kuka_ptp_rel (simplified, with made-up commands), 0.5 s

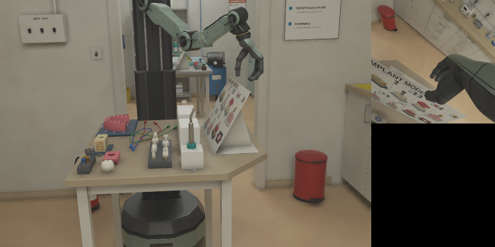R joints -36 54 62 15 -105 -51, 606 433 302, 1 -34 -94, -3 94 -34, 42, tips 19 26 148, 27 86 150, 5 87 150, -16 87 145. Torso joints 825. Base. Camera 2306 93 550, -96 4 -26, 5 100 -3

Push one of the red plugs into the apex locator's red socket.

PTP_REL {A1 -0.83, A2 -0.88, A3 -4.61, A4 -6.98, A5 0.39, A6 -1.98}
GRIP(42.4)
SET_middle({middle_x 0.0, middle_y -1.2, middle_z 0.0})
